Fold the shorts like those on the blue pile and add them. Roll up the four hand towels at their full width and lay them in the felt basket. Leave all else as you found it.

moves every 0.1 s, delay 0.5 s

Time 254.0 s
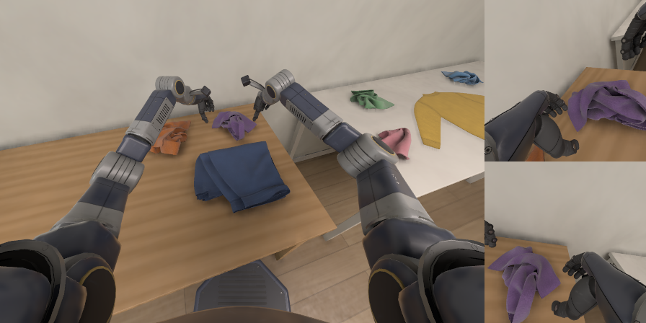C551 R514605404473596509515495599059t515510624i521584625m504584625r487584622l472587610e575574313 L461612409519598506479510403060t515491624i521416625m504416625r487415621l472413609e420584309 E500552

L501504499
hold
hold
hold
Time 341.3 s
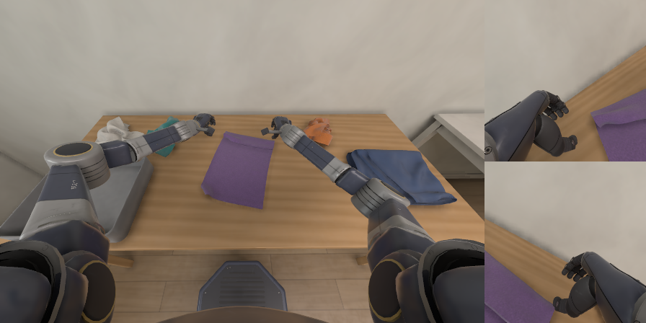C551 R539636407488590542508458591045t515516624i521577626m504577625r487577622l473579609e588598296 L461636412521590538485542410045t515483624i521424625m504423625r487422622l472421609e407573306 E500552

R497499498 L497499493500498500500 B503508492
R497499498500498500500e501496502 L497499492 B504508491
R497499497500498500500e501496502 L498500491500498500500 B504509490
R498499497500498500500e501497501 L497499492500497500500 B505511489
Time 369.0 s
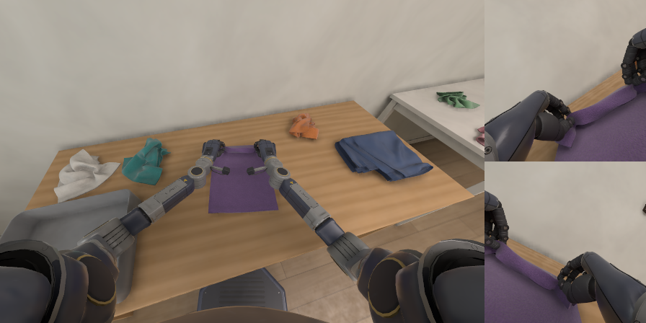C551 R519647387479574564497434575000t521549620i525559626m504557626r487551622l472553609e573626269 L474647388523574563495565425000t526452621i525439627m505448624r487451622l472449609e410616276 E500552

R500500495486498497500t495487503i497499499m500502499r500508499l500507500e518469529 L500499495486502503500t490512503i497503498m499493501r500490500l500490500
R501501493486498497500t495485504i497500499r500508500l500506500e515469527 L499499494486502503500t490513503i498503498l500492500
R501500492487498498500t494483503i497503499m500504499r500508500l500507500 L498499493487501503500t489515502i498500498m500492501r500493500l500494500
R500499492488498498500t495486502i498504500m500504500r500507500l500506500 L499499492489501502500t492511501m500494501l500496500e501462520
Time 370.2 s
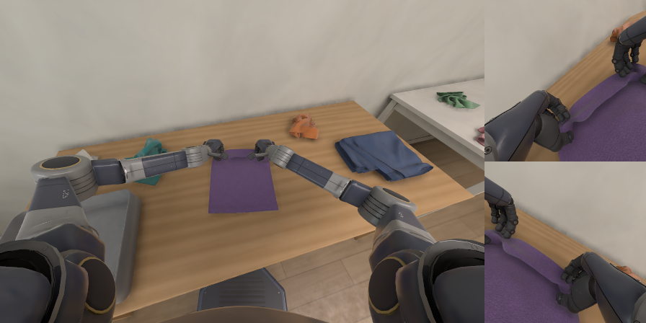C551 R519649378483596522487476596023t513527625i520565625m504565625r487568622l472566609e592600291 L473649379518596521486524404024t511474624i520437625m504434625r487437622l472435609e400578300 E500552

R500500489i501499500 L500499489498501500500t502493498i500503499m500502499
R500499490498500500500m500499500 L500500490498500501500t500500501i500501500m500501500r500501500l500501500
R500500493498500500500r499498499 L500500493t500503502i500500501
Lt500505502i500499501m500500501
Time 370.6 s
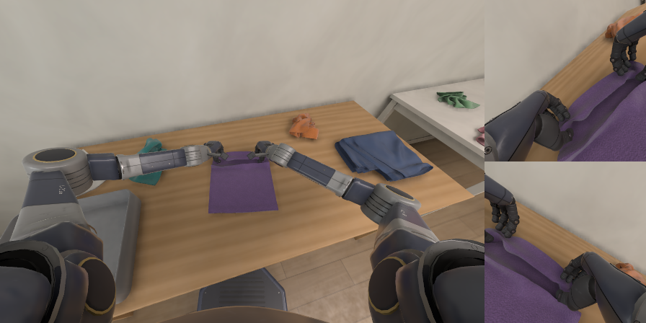C551 R519649374484598515486483598021t515530625i520565625m504566625r488567622l472566609e593598292 L473649375517597515484517403015t514466623i520437624m504435625r487439622l472437609e400573302 E500552

Ri500499500m500498500 Lm500501501r500502500l500502500
Rr500499500 Lt499504501
Rt500499499i500500501m500499500r500501500l500501500 L500500499499501500500
R500500501495500499500t500499500r500501501 L500501501495501501500t499503500i501499500m500499500r500500499l500499500e508482510
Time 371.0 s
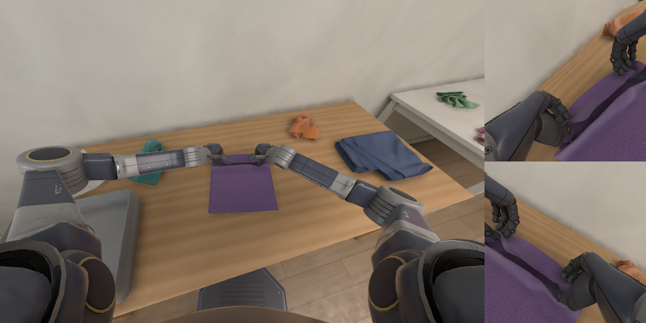C551 R519649370484598512486486598021t515530625i521565625m504566625r488566622l472567609e594599291 L473649371516598511484514402006t516459621i520439624m504437624r487440622l472438609e399571301 E500552

R500501504490499498500t500498500i500502500m500502500r500502501l500502500 L500501504490501502500t500505501i501498501r500497500l500496500
R501501508491499499500t500496500i500504499m500504500r500504501l500504500e494483518 L500500508491501501500t500510501i500493501m500494501r500491500l500492500
R501500512i500505499m500505500r500505500 L500499512t500509501r500490500l500492500
R500500514499500499500i500505500m500505501r500505500 L500500513499500500500i500492500m500493501l500493500
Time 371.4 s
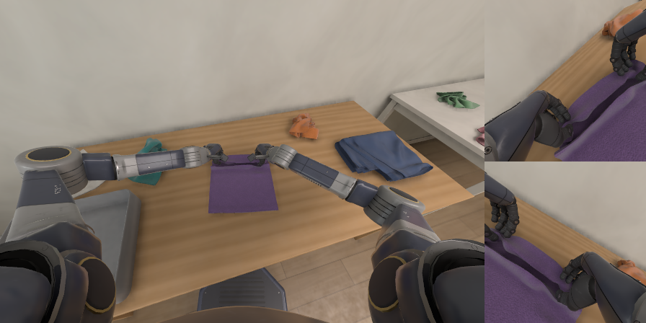C551 R519649370484598511485486598020t515530625i521565625m504565625r487565621l472567609e594598291 L473649371516598511484514402010t516463623i520439625m504437625r487441622l472440609e399571301 E500552

R500500514499500499500r500504500e494498505 L500500514499500500500i500494500m500494501e513494508
R500500513e492494509 L500500514
R501500514499500500500m500502500 L500500514499500501500
R501500514499499500500 L500500513
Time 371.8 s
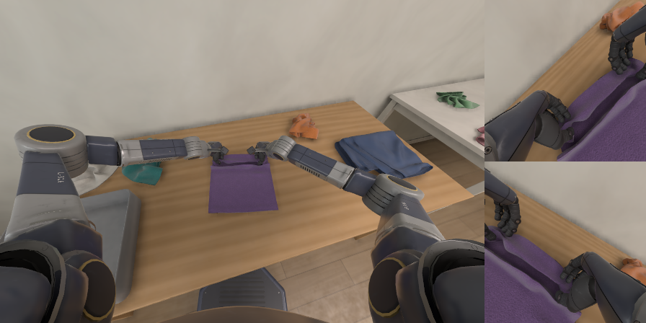C551 R519649372486599501484497599024t515527624i521566625m504566625r487566621l472570609e593593296 L473649373515599500482503402019t515470624i521436625m504436625r487436622l472435609e404561307 E500552

R500500513t500497500i499504500m500505500r500505501l500503500 L500500513499500500500t500503500i500496501m499494501r500497500l500497500
R500494509498500500500i499505500m500506500 L501495508498500500500t500504500i500495501m499493501l500496500
R500488504497500500500t500497500r500505501 L500488503497501500500e503494503
R500485501497500500500 L500484501497501501500
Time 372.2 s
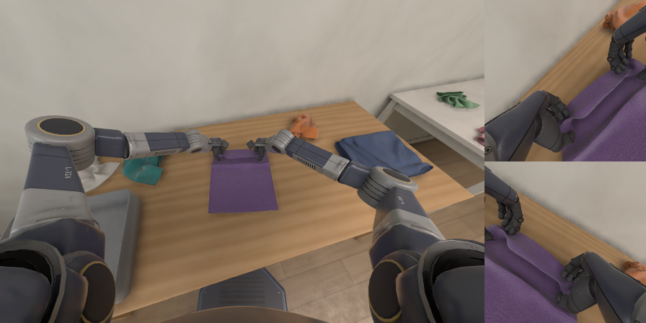C551 R519649379487599499484499599029t515525624i521569625m504569625r487570621l472571609e590591300 L473649379514599499482502402029t515474624i521430625m504431625r487431622l472429609e408559309 E500552

R500483499498500500500i501499500m500499500r500499500 L500483500498500501500i500501500m501500500
R500483499498499499500i501498500m500497500 L500484498497500500500i500502499m501503499
R500484499497499499500r500497499 L500484499497501500500i500503499
R500489500 L500489499m500503500
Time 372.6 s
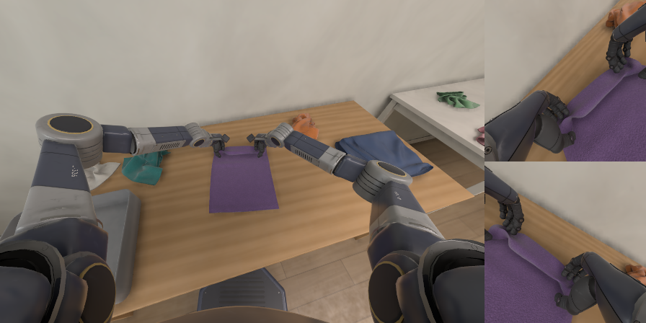C551 R519647383487599496483502599035t515523624i520573625m504573625r487574622l472574609e587588303 L473647384514599496482499402036t515477624i521427626m504426626r487428622l472426609e412559311 E500552

hold
R500499499 L500499499
hold
Rt500496500i500503500m500503500r500504500l501504500 Lt500503500i500497500m500497500r500497500l500497500
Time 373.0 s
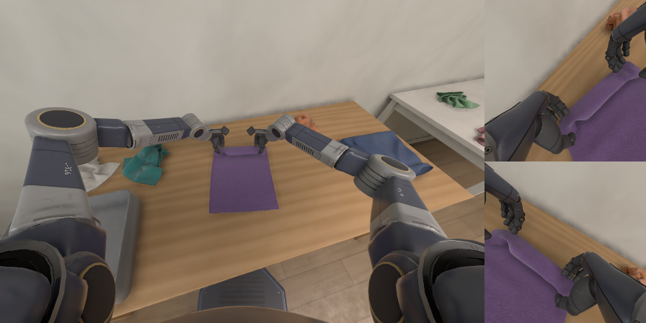C551 R519641383488599492482506598036t515522624i521573625m504573625r487574622l472574609e586585305 L473641384513599491481494402037t515478624i521427625m504426625r487428622l472426609e411555311 E500552

R501500504503501501500 L499501503503499500500i500496500m500496500r500496500
R502502511507501501500 L498502508507498499500i500497500m500497500r500497500
R502503510506501501500t500496500i500504500m500505500r500504500l500504500 L499503507506499499500t500505500i500495500m500495500r500495500l500495500
R500503504t500498500i500503500m500503500r500502500l500502500 L500503502t500503500i500498500m500498500r500498500l500498500
R500502500t500494500i500506500m500506500r500506500l500506500 L500502500t500507500i500494500m500494499r500494500l500494500e505501503
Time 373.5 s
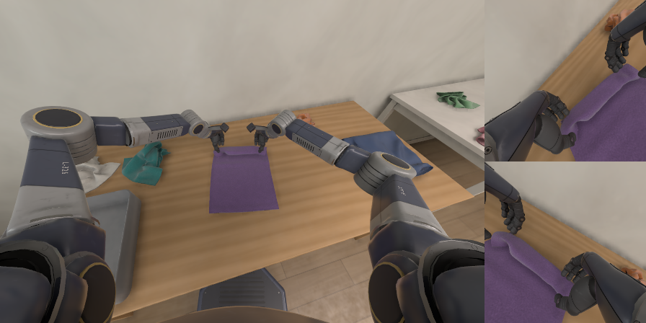C551 R519639383488599491482507598035t515522624i521572625m504572625r487572621l472574609e586583306 L473639384513599491480493402035t515478624i521428625m504428626r487428622l472426609e411555310 E500552

R500502499t500497500i500502500m500502500r500502500l500502500e499498502 L500502499t500502500i500498500m500499499r500498500l500498500
R501502499t500493500i500507500m500507500r500507500l500505500 L500502499t500507500i500493500m500493500r500493500l501495500
R501502500t500498500i500502500m500502500r500502500l500502500 L500502499t500502500i500498500m500498500r500498500l500498500
R500503499t500492500i500508500m500507500r500508500l500508499 L500502499t500508500i500492500m500492500r500492500l500492499
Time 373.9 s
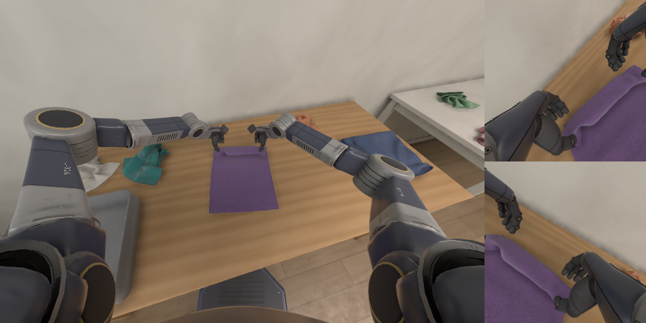C551 R520640387486599498484500599044t515517624i521576625m504577625r487577621l473579610e586585305 L472640387514599498482500402045t515483624i521423625m504423626r487423622l472421609e411555311 E500552

R499502499t500498500i500501500m500501500r500501500l500502500 L501502499499500500500t501502500i500499500m500498500r500499500l500498500
R500502499t500492500i500508500m500508500r500508500l500505499 L501502499t501508500i500492500m500492500r500492500l500495499
R500502499499500500500t500498500i500501500m500502500r500501500l500501500 L500502499t500502500i500498500m500498500r500498500l500499500
R500502499t500491500i500508500m500509500r500508500l500507498 L500502499t500509500i500491500m500492500r500491500l500494498
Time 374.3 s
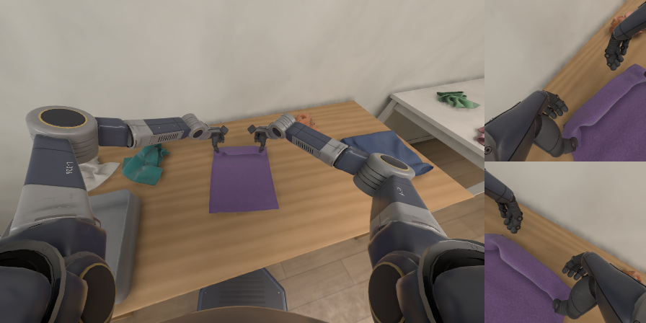C551 R520641388486599498484500599055t515512624i521582625m504582625r487583621l473584610e586584305 L472641387514599498482500402055t514488624i521418625m504418625r487417622l473416610e412555311 E500552

R500502499m500506500r500506500l500506498 L500502499t500506500l500494498
R500505499 L501505498i500495500
R500509499 L500509498
R500511499 L500511499
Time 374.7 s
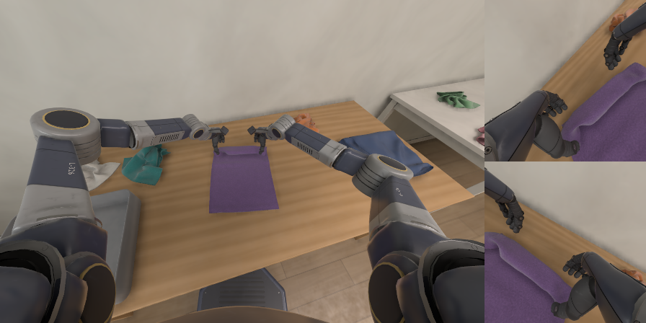C551 R520642388486599498484500599067t515506624i521588625m504588625r487588621l472590609e585585305 L472642387514599497482499402067t515494624i521412625m504412625r487412622l472411609e412556311 E500552

R500511499 L500512499
R500511499499500499500 L500511499499500500500
R500511499 L500511498
R500507498 L500506499
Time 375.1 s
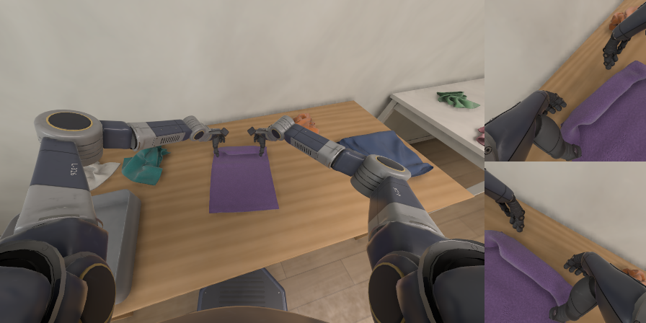C551 R519644388486599497484501599080t515499624i521594625m504595625r487595621l472596607e585585305 L473644387514599497482499402080t515500625i521405625m504406625r487405622l472405607e413557311 E500552

L500502499
hold
Rt500503500i500498500m500497500r500497500 Lt500498500i500503500m500502500r500502500l500502501
Rt500505500i500497500m500499500l500497501 Lt500496500m500501500r500507500l500505502
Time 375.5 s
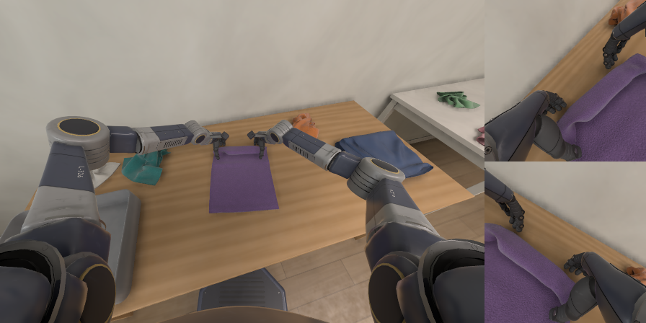C551 R519650388487599496484502599081t515499624i521594625m504595625r487595621l472596606e583588305 L472650387514599495482498402081t515501624i521405625m504406625r487405622l472404607e413561312 E500552

Rt500502500i500498500m500498500r500498500l500501500 L500499498t500499500i500502500m500502500r500501500l500501501
Rt500501500m500499500r500499500l500498501 Lt500495500i500503500m500502500r500506500l500505502
Rt500502500i500497500m500497500r500497500l500497501 Lt500498500i500503500m500503500r500501500l500501500
Rt500505500i500498500m500499500 Lt500496500m500501500r500505500l500504501
R500499498t500502500m500498500r500498500l501500500 L500499498t500499500i500502500m500502500r500501500l500501500
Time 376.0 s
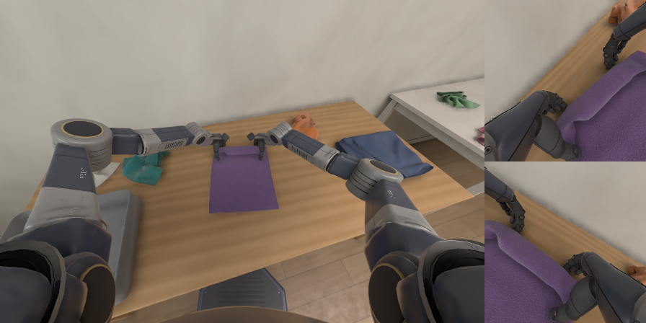C551 R520651388487599496484502599080t515499624i521594625m504594625r487595621l472596606e583589305 L472651388514599495482498402080t515501624i521406625m504406625r487405622l472404607e414563312 E500552

Rt500504500i500498500r500496500l500497501 Lt500496500i500503500r500505500l500502500
Rt501513500i499492500m500495500r500494500l500494501 L500499497t500486500i500508500m500505500l499500499
R500500498t500505500i500495500m500495500 Lt500496500i500505500m500505500l499499499
R500499497t500504500i500495500m500495500r500495500l500494500 Lt500496500i500505500m500505500r500504500l499498498
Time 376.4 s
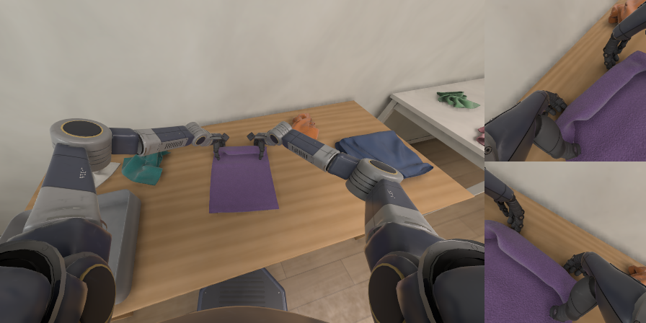C551 R520651388487599496484502599075t515502624i521592625m504592625r487593621l472595607e583589305 L472651387514599495482498402074t515497625i521409625m504408625r487410622l472409609e414563312 E500552

R500499497501500500500t499500500i500497500m500495500r500496500 L500499498501500500500i500503500m500505500
Rt500503500i500495500m500495500r500495500l500495500 Lt500497500i500505500m500505500r500505500l499500498
R500499498t500504500i500495500m500495500r500496500 L500499498t500496500m500505500l500502499
Rt500504500i500495500m500495500r500495500l500495500 Li500505500m500505500r500505500l500506500
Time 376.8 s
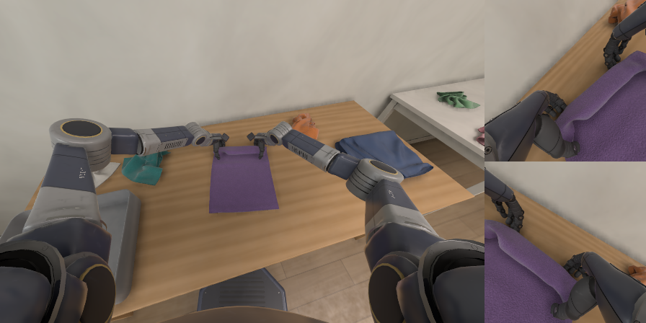C551 R520651387487599496484502599069t515506624i521589625m504590625r487588621l473591608e583589305 L472651387514599495482498402068t515494624i521412625m504410625r487414622l474416611e414562312 E500552

R500499498t500504500i500495500m500495500r500496500 L500499497t500496500i500504500m500505500r500504500l500506500
Rt500504500i500495500m500495500r500495500l500495500 Lt500496500i500505500m500505500r500505500l500506500
R500499498t500504500i500495500m500495500r500496500 Lt500496500i500504500m500505500r500504500l500504500
R500499498t500504500m500495500 Lt500496500m500504500
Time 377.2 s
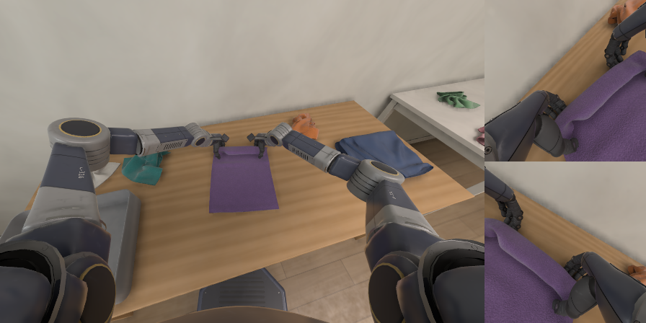C551 R520651387487599497484501599054t515513624i521581625m504583625r487581621l473583609e583589304 L472651387514599496482499402055t515488625i521419625m504417625r487419622l473416609e413562312 E500552

Rt501510498i500495499m500497499r500495500l500495500 L500499498t500490498i500505499r500505500l500505500
Rt502521495i500489497m500495498r500495500l500495500 Lt501477495i500512498m500506499r500506500l500506500e503499502
Rt502522494i500487497m500494498r500494500l500495500 Lt502473492i500515497m500508498l500506500
Rt501512498i500493499m500496500l500496500 Lt501485496i500510498m500506498r500505500l500505500
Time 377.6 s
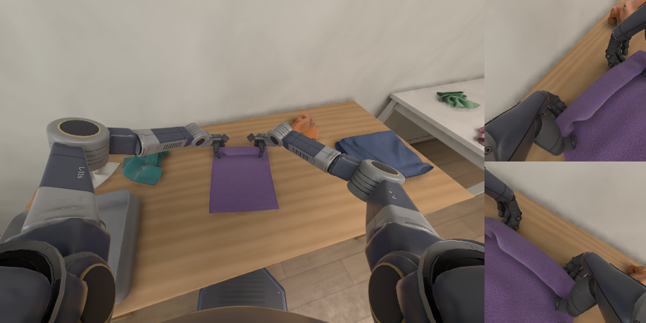C551 R520651387487599497484501599044t515517624i521575625m504577625r487576621l473578609e584589304 L472651386514599496482499402044t515483625i521425625m504423625r487424622l473422609e413562311 E500552

Rt499499501r500496500l500496500 Lt500498500i500504500m500504500r500506500l500506500
Rt499494502i500500501m500499501r500496500l500495500 Lt499507503i500500501r500506500l500505500
Rt499495502m500498501r500495500l500496500 Ll500504500
Rt499495502i500500501l500497500 Lt499506502r500503500l500503500
